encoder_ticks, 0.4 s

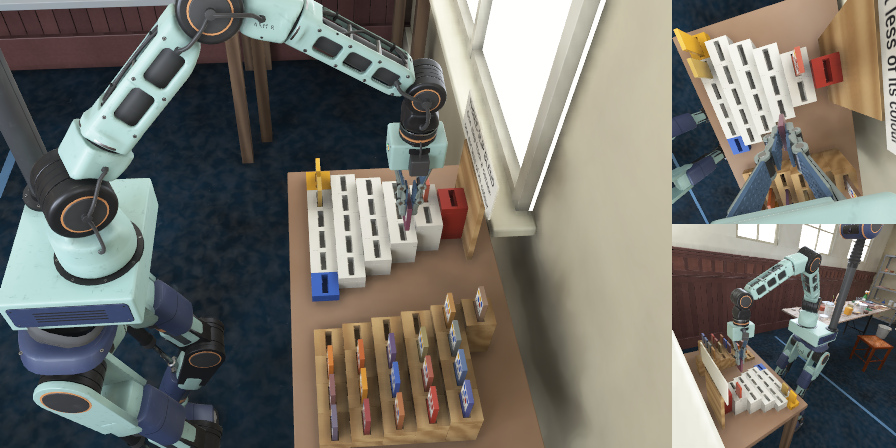R joints -28 41 -25 86 19 58 -92, 579 105 176, 0 0 -100, 100 0 0, 8. Torso joints 388. Base. Camera 383 -730 1153, 4 63 -78, 100 -7 0
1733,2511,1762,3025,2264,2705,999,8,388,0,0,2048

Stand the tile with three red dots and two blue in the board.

1727,2539,1780,3026,2276,2674,1013,0,388,0,0,2048
